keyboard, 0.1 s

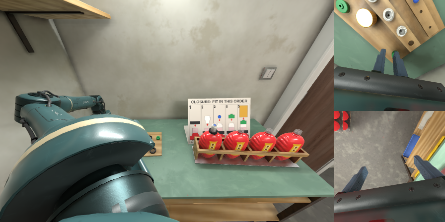R 455 244 -142, 0 100 0, -56 0 83, 110. L -400 494 555, 1 100 0, -81 0 -59, 19. Base. Head 56 32. Camera 587, 0 54 84, 100 0 0

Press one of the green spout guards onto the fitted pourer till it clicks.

L> a11 f4 w2
